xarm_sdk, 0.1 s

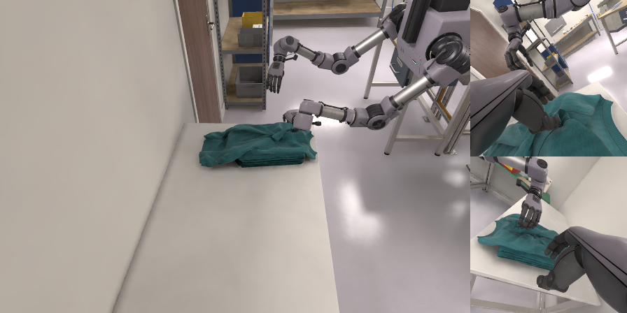R 624 -189 1007, 6 17 -98, 33 93 18, 44, tips 15 17 125, 23 76 126, 5 76 125, -13 77 122, -34 77 110. L 565 27 922, 3 -37 -93, -8 92 -38, 34, tips 15 -22 124, 23 -72 125, 5 -72 125, -13 -71 121, -33 -72 109. Base. Camera 834 1278 1868, 3 -74 -67, -100 2 -6
right.set_servo_cartesian([624.4, -188.7, 1007.3, 169.8, -0.1, 160.1])
right.set_gripper_position(390)
right.move_thumb(15.0, 17.3, 124.5)
right.move_index(23.1, 76.4, 125.8)
right.move_middle(5.0, 76.5, 125.3)
right.move_ring(-13.4, 76.9, 121.9)
right.move_little(-34.3, 77.0, 109.7)
left.set_servo_cartesian([564.6, 26.8, 921.8, -158.0, 0.0, -174.9])
left.set_gripper_position(304)
left.move_thumb(15.3, -22.3, 124.4)
left.move_index(22.7, -71.6, 125.3)
left.move_middle(5.0, -71.7, 125.0)
left.move_ring(-13.0, -71.3, 121.3)
left.move_little(-33.3, -71.9, 108.9)
base.move(0.0, 0.0, 0.0)

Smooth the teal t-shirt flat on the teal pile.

right.set_servo_cartesian([624.3, -188.7, 1007.3, 169.8, -0.1, 160.1])
right.move_thumb(15.1, 17.3, 124.5)
right.move_index(23.3, 76.4, 125.7)
right.move_ring(-13.6, 76.9, 121.9)
right.move_little(-34.1, 76.5, 109.7)
left.set_servo_cartesian([566.8, 35.7, 939.8, -157.9, -0.1, -175.0])
left.set_gripper_position(309)
left.move_thumb(15.4, -21.8, 124.5)
left.move_index(22.3, -71.6, 125.3)
left.move_middle(5.0, -72.0, 124.8)
left.move_ring(-13.2, -71.4, 121.3)
left.move_little(-33.4, -72.0, 108.9)
base.move(0.0, 0.1, 0.0)
